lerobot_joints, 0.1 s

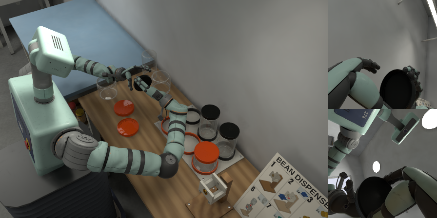R joints 66 44 -57 86 -15 77 12, 469 11 248, 1 100 -8, -60 7 80, 79, tips 10 -7 104, 18 86 105, 3 84 106. L joints 43 58 -46 119 59 21 48, 472 43 246, 0 -100 -3, -78 2 -63, 81, tips 14 18 99, 17 -97 100, 3 -97 101. Torso joints 189. Base. Camera 7 -872 1173, 37 57 -74, 84 -54 0
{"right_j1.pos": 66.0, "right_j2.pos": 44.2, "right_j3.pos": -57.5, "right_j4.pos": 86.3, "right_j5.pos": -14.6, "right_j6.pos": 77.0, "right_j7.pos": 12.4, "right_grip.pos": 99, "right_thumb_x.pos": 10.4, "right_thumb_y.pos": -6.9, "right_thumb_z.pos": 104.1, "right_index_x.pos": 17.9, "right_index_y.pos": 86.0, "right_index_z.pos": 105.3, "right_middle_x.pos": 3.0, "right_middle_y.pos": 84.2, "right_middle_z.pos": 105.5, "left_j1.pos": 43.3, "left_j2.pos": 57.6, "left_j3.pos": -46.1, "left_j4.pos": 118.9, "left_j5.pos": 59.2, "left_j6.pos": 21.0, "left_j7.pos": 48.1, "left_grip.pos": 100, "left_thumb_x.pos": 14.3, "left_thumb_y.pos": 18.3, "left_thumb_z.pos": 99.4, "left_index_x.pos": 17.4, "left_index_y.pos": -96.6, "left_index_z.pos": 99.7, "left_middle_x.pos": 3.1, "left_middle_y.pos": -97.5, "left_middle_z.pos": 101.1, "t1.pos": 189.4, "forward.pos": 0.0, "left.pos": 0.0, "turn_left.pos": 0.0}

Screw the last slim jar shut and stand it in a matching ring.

{"right_j1.pos": 66.0, "right_j2.pos": 44.2, "right_j3.pos": -57.5, "right_j4.pos": 86.2, "right_j5.pos": -14.6, "right_j6.pos": 77.1, "right_j7.pos": 12.4, "right_grip.pos": 80, "right_thumb_x.pos": 14.3, "right_thumb_y.pos": 43.1, "right_thumb_z.pos": 101.1, "right_index_x.pos": 16.6, "right_index_y.pos": 55.8, "right_index_z.pos": 107.9, "right_middle_x.pos": 3.4, "right_middle_y.pos": 62.4, "right_middle_z.pos": 103.6, "left_j1.pos": 51.2, "left_j2.pos": 69.2, "left_j3.pos": -49.8, "left_j4.pos": 121.2, "left_j5.pos": 56.6, "left_j6.pos": 14.9, "left_j7.pos": 53.0, "left_grip.pos": 100, "left_thumb_x.pos": 13.2, "left_thumb_y.pos": 18.4, "left_thumb_z.pos": 99.4, "left_index_x.pos": 17.3, "left_index_y.pos": -97.0, "left_index_z.pos": 99.5, "left_middle_x.pos": 3.2, "left_middle_y.pos": -97.5, "left_middle_z.pos": 101.0, "t1.pos": 189.5, "forward.pos": 0.1, "left.pos": -0.1, "turn_left.pos": 0.0}
